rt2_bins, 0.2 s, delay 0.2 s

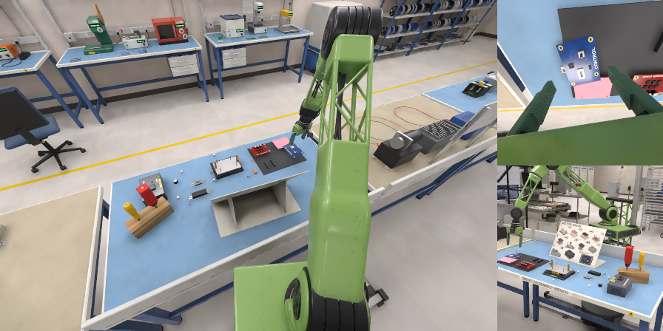R 897 -181 98, 14 5 -99, -51 86 -3, 96. Base. Camera 18 189 852, 67 -5 -74, -8 -100 0

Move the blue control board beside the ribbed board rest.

0 127 128 116 128 128 128 20 128 128 128
